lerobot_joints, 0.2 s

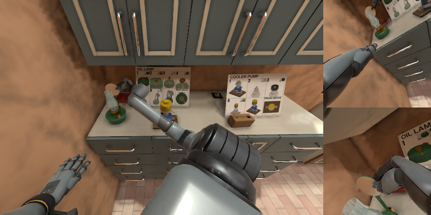R joints 15 30 1 98 9 -39 94, 715 -381 211, 79 48 -38, 54 -84 7, 0, tips 17 40 123, 24 53 125, 6 52 124, -14 43 57. L joints 11 40 -47 143 12 -77 34, 416 34 103, 12 -6 -99, -82 56 -13, 29, tips 58 -103 74, 34 -145 95, 6 -153 102, -22 -144 97. Torso joints 708. Base. Head -52 41. Camera 103 -66 590, 47 -59 -66, -78 -62 0
{"right_j1.pos": 14.9, "right_j2.pos": 29.6, "right_j3.pos": 1.4, "right_j4.pos": 98.1, "right_j5.pos": 8.8, "right_j6.pos": -39.5, "right_j7.pos": 94.3, "right_grip.pos": 0, "right_thumb_x.pos": 17.4, "right_thumb_y.pos": 39.7, "right_thumb_z.pos": 122.5, "right_index_x.pos": 24.0, "right_index_y.pos": 52.8, "right_index_z.pos": 125.0, "right_middle_x.pos": 5.6, "right_middle_y.pos": 52.1, "right_middle_z.pos": 123.7, "right_ring_x.pos": -13.6, "right_ring_y.pos": 43.2, "right_ring_z.pos": 56.6, "left_j1.pos": 10.9, "left_j2.pos": 40.0, "left_j3.pos": -46.9, "left_j4.pos": 142.9, "left_j5.pos": 11.9, "left_j6.pos": -76.6, "left_j7.pos": 34.3, "left_grip.pos": 30, "left_thumb_x.pos": 57.8, "left_thumb_y.pos": -103.2, "left_thumb_z.pos": 74.3, "left_index_x.pos": 33.6, "left_index_y.pos": -144.6, "left_index_z.pos": 94.5, "left_middle_x.pos": 5.6, "left_middle_y.pos": -152.8, "left_middle_z.pos": 101.8, "left_ring_x.pos": -21.9, "left_ring_y.pos": -144.4, "left_ring_z.pos": 97.1, "t1.pos": 707.8, "forward.pos": 0.0, "left.pos": 0.0, "turn_left.pos": 0.0, "pan.pos": -51.6, "tilt.pos": 41.4}

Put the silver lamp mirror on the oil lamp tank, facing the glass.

{"right_j1.pos": 13.2, "right_j2.pos": 27.4, "right_j3.pos": 2.2, "right_j4.pos": 97.6, "right_j5.pos": 5.6, "right_j6.pos": -35.3, "right_j7.pos": 94.4, "right_grip.pos": 0, "right_thumb_x.pos": 23.5, "right_thumb_y.pos": 73.7, "right_thumb_z.pos": 103.6, "right_index_x.pos": 22.0, "right_index_y.pos": 29.8, "right_index_z.pos": 113.0, "right_middle_x.pos": 5.6, "right_middle_y.pos": 38.0, "right_middle_z.pos": 115.6, "right_ring_x.pos": -13.5, "right_ring_y.pos": 43.3, "right_ring_z.pos": 56.6, "left_j1.pos": 10.9, "left_j2.pos": 40.0, "left_j3.pos": -46.9, "left_j4.pos": 142.9, "left_j5.pos": 11.9, "left_j6.pos": -76.6, "left_j7.pos": 34.3, "left_grip.pos": 30, "left_thumb_x.pos": 58.0, "left_thumb_y.pos": -103.6, "left_thumb_z.pos": 74.5, "left_index_x.pos": 33.4, "left_index_y.pos": -144.1, "left_index_z.pos": 95.5, "left_middle_x.pos": 5.6, "left_middle_y.pos": -152.2, "left_middle_z.pos": 102.3, "left_ring_x.pos": -22.0, "left_ring_y.pos": -144.1, "left_ring_z.pos": 96.4, "t1.pos": 707.8, "forward.pos": 0.0, "left.pos": 0.0, "turn_left.pos": 0.0, "pan.pos": -51.6, "tilt.pos": 41.4}
